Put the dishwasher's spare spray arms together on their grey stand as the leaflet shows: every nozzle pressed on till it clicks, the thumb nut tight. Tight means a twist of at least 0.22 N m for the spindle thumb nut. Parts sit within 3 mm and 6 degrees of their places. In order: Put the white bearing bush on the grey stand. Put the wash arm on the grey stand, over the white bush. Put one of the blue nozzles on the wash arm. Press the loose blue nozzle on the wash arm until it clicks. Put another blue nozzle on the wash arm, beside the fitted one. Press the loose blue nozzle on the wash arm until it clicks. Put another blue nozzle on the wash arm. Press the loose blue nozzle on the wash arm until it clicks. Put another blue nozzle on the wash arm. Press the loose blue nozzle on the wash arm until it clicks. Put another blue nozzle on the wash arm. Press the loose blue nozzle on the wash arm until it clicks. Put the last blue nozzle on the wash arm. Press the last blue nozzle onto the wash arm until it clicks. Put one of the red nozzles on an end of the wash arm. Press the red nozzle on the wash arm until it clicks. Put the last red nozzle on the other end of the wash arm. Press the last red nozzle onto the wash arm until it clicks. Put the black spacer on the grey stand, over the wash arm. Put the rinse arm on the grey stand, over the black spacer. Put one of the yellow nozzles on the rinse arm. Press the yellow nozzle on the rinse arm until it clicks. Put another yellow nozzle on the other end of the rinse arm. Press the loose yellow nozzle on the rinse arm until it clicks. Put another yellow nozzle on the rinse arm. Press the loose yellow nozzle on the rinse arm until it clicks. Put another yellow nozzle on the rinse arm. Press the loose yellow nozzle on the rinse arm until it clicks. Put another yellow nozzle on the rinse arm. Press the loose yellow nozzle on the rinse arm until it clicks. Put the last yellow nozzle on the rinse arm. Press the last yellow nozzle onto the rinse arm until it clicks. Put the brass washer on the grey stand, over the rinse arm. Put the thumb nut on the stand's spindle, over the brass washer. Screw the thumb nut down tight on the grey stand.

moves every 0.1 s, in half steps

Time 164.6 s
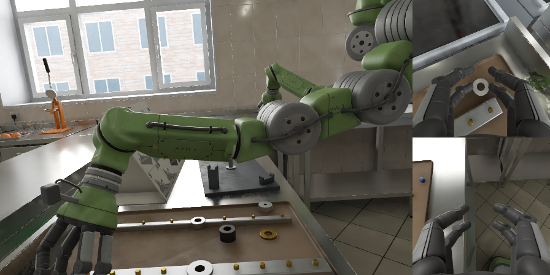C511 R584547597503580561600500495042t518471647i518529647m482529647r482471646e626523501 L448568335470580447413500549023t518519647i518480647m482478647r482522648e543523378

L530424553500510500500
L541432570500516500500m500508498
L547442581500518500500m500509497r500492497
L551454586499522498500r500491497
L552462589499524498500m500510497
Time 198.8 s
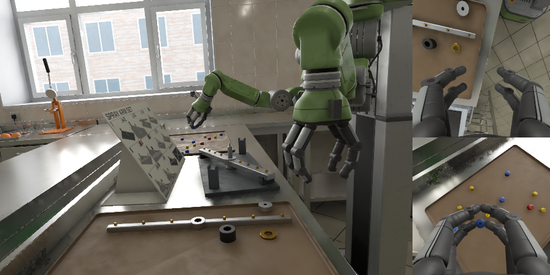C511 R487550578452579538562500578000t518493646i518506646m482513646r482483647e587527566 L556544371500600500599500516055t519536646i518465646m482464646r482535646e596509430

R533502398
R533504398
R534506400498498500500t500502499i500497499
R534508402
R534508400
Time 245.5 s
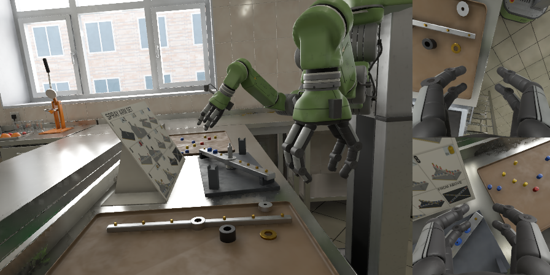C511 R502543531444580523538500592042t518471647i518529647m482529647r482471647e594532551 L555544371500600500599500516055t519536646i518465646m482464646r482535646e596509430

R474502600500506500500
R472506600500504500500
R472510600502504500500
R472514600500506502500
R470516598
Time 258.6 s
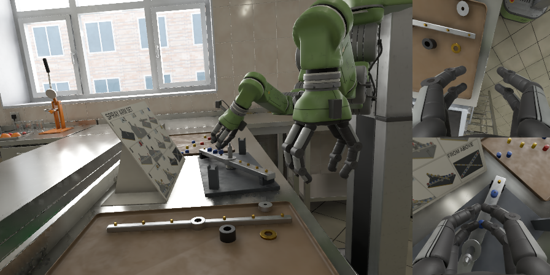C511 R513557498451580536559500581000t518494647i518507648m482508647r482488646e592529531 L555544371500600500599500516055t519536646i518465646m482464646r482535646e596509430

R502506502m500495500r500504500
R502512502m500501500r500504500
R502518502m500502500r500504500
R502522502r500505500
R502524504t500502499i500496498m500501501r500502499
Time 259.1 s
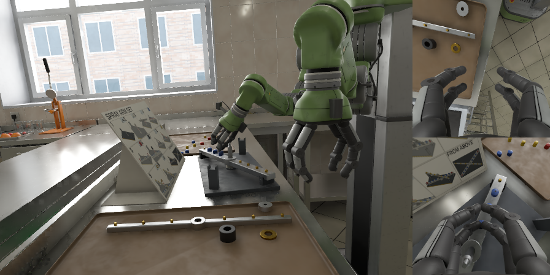C511 R513559498451579536559501581000t518494647i518507648m482506645r482492647e592530531 L556544371500600500599500516055t519536646i518465646m482464646r482535646e596509430

R502526504t500505498i500492497m500496500r500504498
R502526502
R504528502m500493498
Ri500493497
hold
Rt500504498i500494497
hold
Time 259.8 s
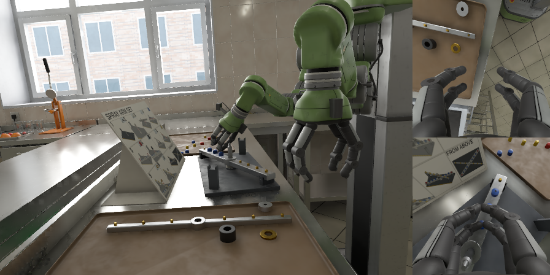C511 R512559498450579535559501581000t518494647i518506647m482509646r482494645e592530531 L556544371500600500599500515055t519536646i518465646m482464646r482535646e596509430

R504524502t500503498
R502510502t500497499i500502499m500499499r500496501
R502490504t500485500i500515500m500511500r500485502
R503466510t500478500i500523500m500519500r500478502
R503444520t500480500i500522500m500519501r500479501
R503440548500496500500r500487500
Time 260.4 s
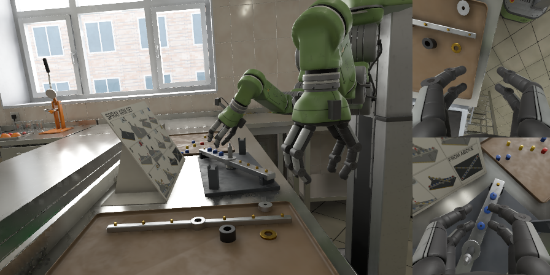C511 R512553499451580536559500581034t518474647i518524647m482523647r482477647e592528532 L555545370500600500599500516055t519536646i518465646m482464646r482535646e596509430

R495446576500490500500t500496500i500506500
R484464593500488500500r500498500
R476482602502488500500t500501500i500499500
R473494602502488500500i500499500
R471502602500486500500
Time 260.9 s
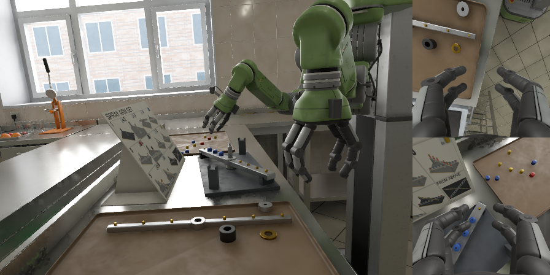C511 R507545524448580530549500587043t518471647i518529647m482528647r482471647e595531546 L555544371500600500599500516055t519536646i518465646m482464646r482535646e596509430

R470510600500488500500
R473512602502488502500
R471516602502488502500
R470520600500490500500
R470524598500492500500
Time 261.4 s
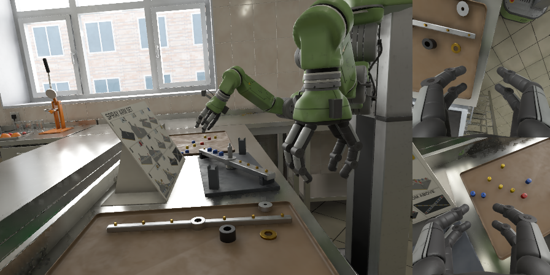C511 R499549551445580523539500592042t518471647i518529647m482528647r482471647e596537559 L556544371500600500599500516055t519536646i518465646m482464646r482535646e596509430

R470524598500492502500
R470526598500492502500
R470526598500492502500
R470528598500494500500
R472532596500494500500
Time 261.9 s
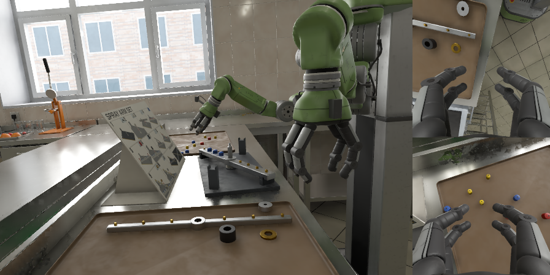C511 R490557577443580519532500595042t518471647i518529647m482528647r482471647e594541569 L556544371500600500599500516055t519536646i518465646m482464646r482535646e596509430

R472532596502494502500
R472532594502496502500
R474532590500498502500
R477530584500498502500
R482526569
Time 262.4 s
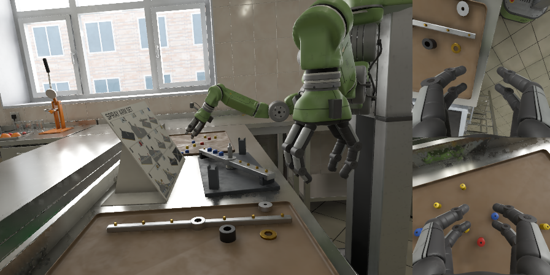C511 R482566602442580517528500596042t518471647i518529647m482528647r482471647e590541578 L555544371500600500599500516055t519536646i518465646m482464646r482535646e596509430

R487520553
R496510528500500500500
R501502510
hold
hold
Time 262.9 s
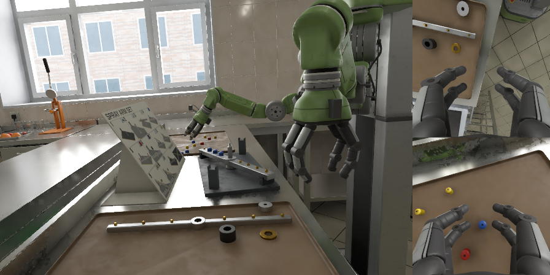C511 R480569609442580517528500596042t518471647i518529647m482528647r482471647e588541581 L556544371500600500599500516055t519536646i518465646m482464646r482535646e596509430

hold
R504510502t500503500i500497500m500497500r500503500
R506518504t500505500i500495500m500494500r500505500
R504522504t500505500i500495500
R502520504t500505500i500495500m500494500r500505500
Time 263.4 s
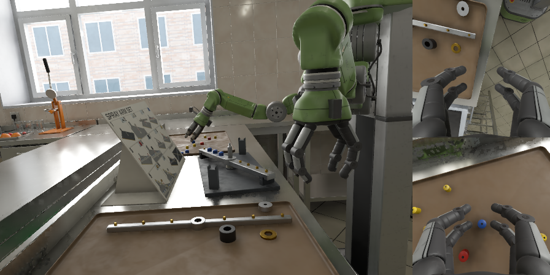C511 R480571609442580517528500596035t518474647i518526647m482525647r482474646e589542581 L555544371500600500599500516055t519536646i518465646m482464646r482535646e596509430

R502516502t500505500i500495500m500494500r500505500
R502508502t500505500i500495500m500494500r500505500
Rt500505500i500495500m500494500r500505500
Rt500505500i500495500m500494500r500505500
R502500500t500505500i500495500m500494500r500505500
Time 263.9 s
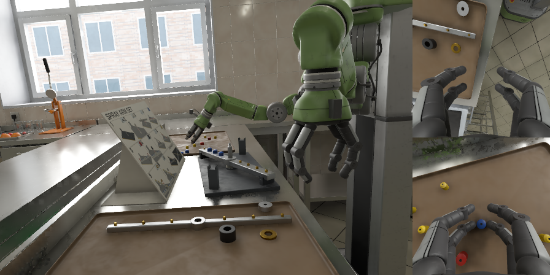C511 R480574609442580517528500596020t518483647i518518647m482516647r482481646e589543580 L556544371500600500599500516055t519536646i518465646m482464646r482535646e596509430

Rt500505500i500495500m500494500r500505500
Rt500505500i500495500m500499500r500500499
R502502502t500505500i500495500r500500499
R502502502t500505500i500495500
Rt500505500i500495500
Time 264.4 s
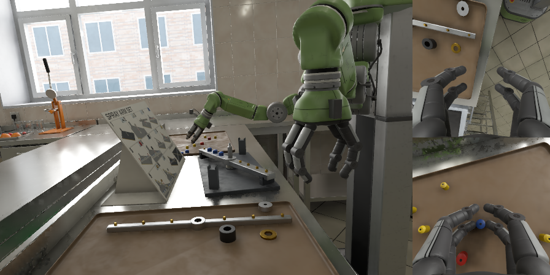C511 R480574609442580517528500596005t518490647i518511647m482515647r482482646e589543580 L556544371500600500599500516055t519536646i518465646m482464646r482535646e596509430

Rt500505500i500495500r500499500
Rt500504500i500494500
R502496500t500501499i500497498m500495498r500503499
R504474496t500505497i500491495m500489496r500510497
R503448488t500502498i500496497m500494498r500506499
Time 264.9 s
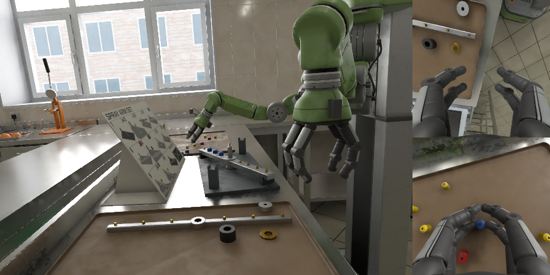C511 R480572609442580517528500596000t518494646i518507646m482513646r482482646e589542580 L555544371500600500599500516055t519536646i518465646m482464646r482535646e596509430

R512438461m500495498r500505499
R520438435
R527444418500502500500
R530452410
R530458406
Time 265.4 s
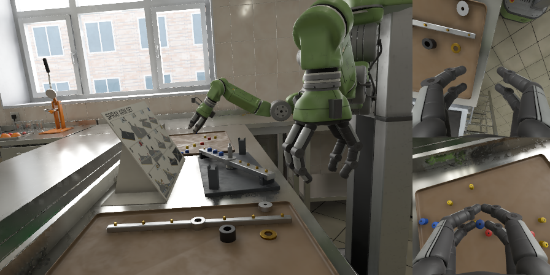C511 R486557591442579518529500596000t518494646i518507646m482513646r482482647e592540574 L556544371500600500599500516055t519536646i518465646m482464646r482535646e596509430

R532464404500502500500
R534468404
R536470401498502498500
R536472401
R536474401500502500500
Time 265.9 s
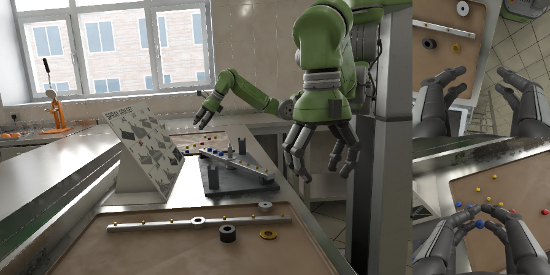C511 R494549567442579518530500595000t518494646i518507646m482513646r482482647e596538565 L556544371500600500599500516055t519536646i518465646m482464646r482535646e596509430

R536476401
R536480401
R538482401498502498500
R538484401
R538486401
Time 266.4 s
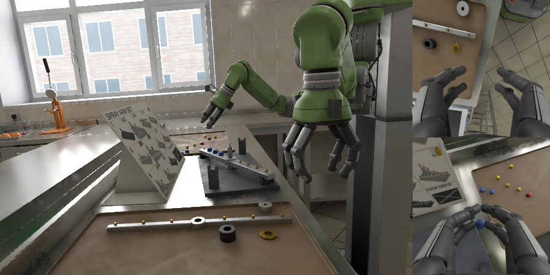C511 R504543536442579520532500595000t518494646i518507646m482513646r482482647e598535555 L556544371500600500599500516055t519536646i518465646m482464646r482535646e596509430

R538488401500500500500
R540490401500502500500
R540494401
R540498401
R540500403
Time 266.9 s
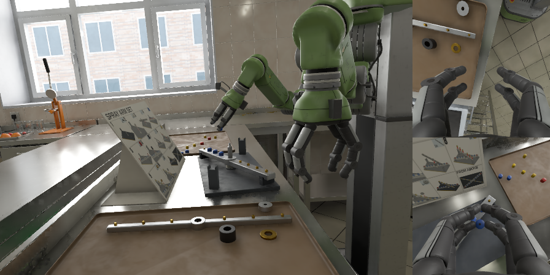C511 R515541509443579521533499594000t518494646i518507646m482513646r482482647e598530542 L556544371500600500599500516055t519536646i518465646m482464646r482535646e596509430

R542504403498500500500
R542510403
R542518405
R542526409498500500500
R541538419
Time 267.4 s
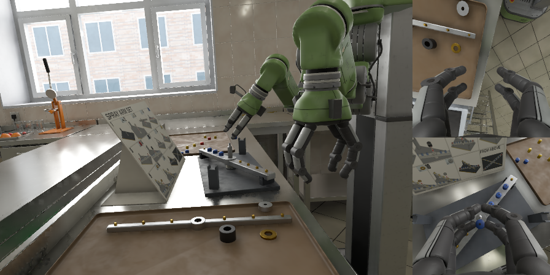C511 R526545482443579521534500594000t518494646i518507646m482513646r482482647e600526528 L556544371500600500599500516055t519536646i518465646m482464646r482535646e596509430

R538546431498500500500
R531548452
R522544473
R511528489
R504508500
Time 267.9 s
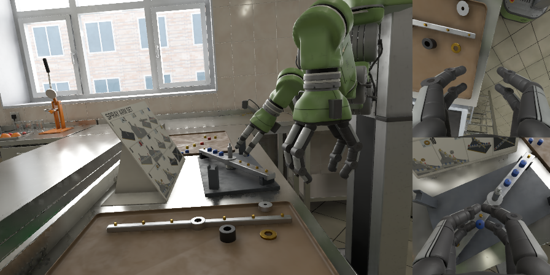C511 R532557470443579521535500594000t518494646i518507646m482513646r482482647e602529522 L556544371500600500599500516055t519536646i518465646m482464646r482535646e596509430

hold
hold
R489502509
R477506516
R477508514
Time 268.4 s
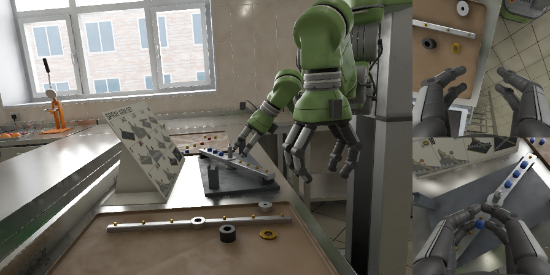C511 R530558471443579521534500594000t518494646i518507646m482513646r482482647e601529523 L556544371500600500599500516055t519536646i518465646m482464646r482535646e596509430

R485510509
R492510507
R498508504500500500500
R502508502
R502506502
